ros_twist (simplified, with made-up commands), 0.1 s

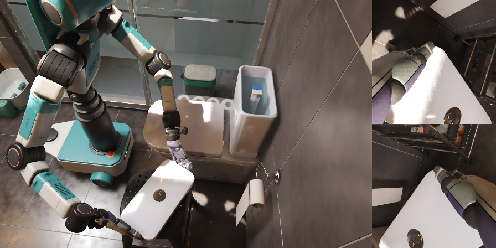R 387 -500 549, 66 71 -24, 29 -54 -79, 28, tips 55 104 74, 26 142 90, 3 152 93, -19 143 90, -41 122 78. L 490 -308 546, -18 -95 -27, -54 -14 83, 28, tips 56 -104 74, 26 -142 90, 3 -151 95, -18 -142 91, -41 -123 78. Camera 594 -782 1508, -7 60 -79, 99 12 1

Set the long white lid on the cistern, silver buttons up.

right_twist: {linear: {x: 0.001, y: 0.002, z: 0.053}, angular: {x: 0.00, y: 0.00, z: 0.00}}
right_gripper: {position: 0.013}
right_thumb: {thumb_x: 0.000, thumb_y: 0.000, thumb_z: 0.000}
right_index: {index_x: 0.009, index_y: 0.003, index_z: 0.004}
right_middle: {middle_x: 0.006, middle_y: -0.022, middle_z: 0.023}
right_ring: {ring_x: 0.000, ring_y: 0.000, ring_z: 0.000}
right_little: {little_x: 0.001, little_y: 0.004, little_z: -0.011}
left_twist: {linear: {x: -0.002, y: 0.001, z: 0.049}, angular: {x: 0.00, y: 0.00, z: 0.00}}
left_gripper: {position: 0.013}
left_thumb: {thumb_x: 0.000, thumb_y: 0.000, thumb_z: 0.000}
left_index: {index_x: 0.000, index_y: 0.000, index_z: 0.000}
left_middle: {middle_x: 0.005, middle_y: 0.004, middle_z: 0.009}
left_ring: {ring_x: 0.000, ring_y: 0.000, ring_z: 0.000}
left_little: {little_x: 0.006, little_y: 0.012, little_z: 0.010}
